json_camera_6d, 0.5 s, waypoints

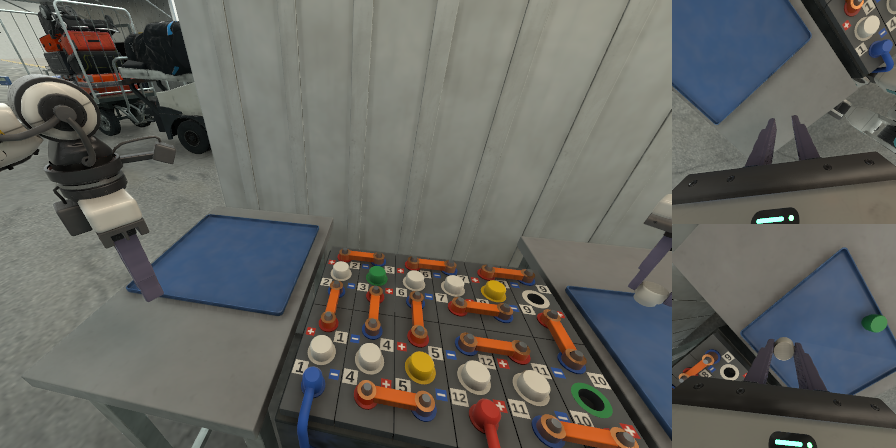R 584 121 499, 0 84 55, 56 45 -69, 37. L -296 95 426, 0 84 54, 73 37 -57, 30. Base. Camera 463, 0 -84 -54
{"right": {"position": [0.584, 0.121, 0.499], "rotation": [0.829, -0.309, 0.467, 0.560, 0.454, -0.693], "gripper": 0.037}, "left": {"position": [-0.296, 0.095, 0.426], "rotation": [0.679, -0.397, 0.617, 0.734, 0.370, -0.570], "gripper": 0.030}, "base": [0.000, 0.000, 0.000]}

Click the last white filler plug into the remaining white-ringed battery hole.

{"right": {"position": [0.471, 0.101, 0.520], "rotation": [0.828, -0.307, 0.469, 0.560, 0.453, -0.693], "gripper": 0.000}, "left": {"position": [-0.296, 0.095, 0.426], "rotation": [0.680, -0.398, 0.616, 0.734, 0.370, -0.570], "gripper": 0.030}, "base": [0.000, 0.000, 0.000]}
